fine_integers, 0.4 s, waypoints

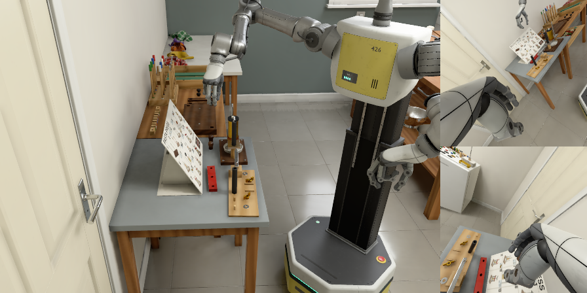R 505 -416 373, 0 0 -100, 90 43 0, 35, tips 14 25 134, 26 76 136, 7 76 136, -11 44 72. L 528 336 362, 0 0 -100, -46 89 0, 34, tips 14 -26 134, 25 -75 135, 7 -76 135, -11 -44 71. Base. Camera 1468 659 1007, -58 -63 -51, -73 68 0
50453,-41639,37288,-16794,-26524,29,3544,1431,2478,13428,2555,7641,13558,682,7643,13573,-1068,4374,7165,52797,33641,36240,7416,-30522,63,3386,1444,-2557,13435,2543,-7535,13530,670,-7590,13534,-1059,-4366,7107,0,0,0

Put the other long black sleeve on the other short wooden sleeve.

50499,-41562,37300,-16797,-26527,46,3558,1470,2476,13432,2577,7658,13533,679,7638,13576,-1068,4374,7175,52838,33647,36235,7414,-30516,83,3402,1467,-2499,13409,2545,-7532,13532,668,-7594,13531,-1057,-4346,7027,-909,-5714,-1271
